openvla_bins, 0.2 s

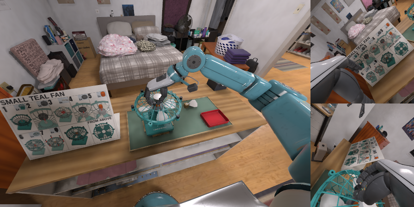R -2 -7 457, -9 69 72, -99 -11 -2, 15, tips 15 31 124, 24 63 125, 7 61 125. L -467 144 185, 0 70 72, 25 69 -68, 96, tips 15 12 123, 21 -106 124, 4 -106 125. Base. Head -14 46. Camera 550, 0 -70 -72

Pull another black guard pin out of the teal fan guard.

128 128 128 128 128 128 48 128 128 128 128 128 128 128 129 128 128 128 128 128 128 128 255 128 128 128 128 128 128 128 128 128 128 128 128 128 128
